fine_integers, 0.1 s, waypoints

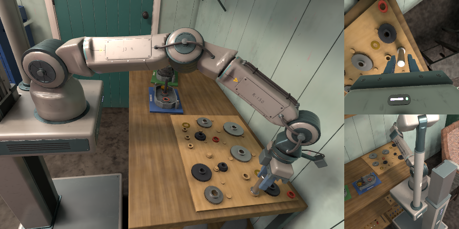R 684 -298 865, 0 0 -100, -45 -89 0, 33. Base. Camera 262 -574 1341, 24 77 -59, 97 -19 15
68387,-29825,86454,-30530,7207,10,3306,0,0,0

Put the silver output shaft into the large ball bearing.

68401,-29820,86465,-30528,7206,5,6,15,1,2
